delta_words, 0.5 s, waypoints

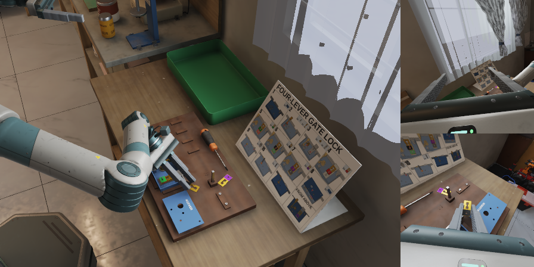R -42 1052 779, 63 69 -36, -49 0 -87, 23. L -358 612 1145, 99 7 -14, -15 12 -98, 128. Base. Camera 1125, 0 72 69, 100 0 0

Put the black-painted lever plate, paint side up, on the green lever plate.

R left 73 up 3 away 37 ccw 51 close 23 L right 0 tipaway 0 B500500500
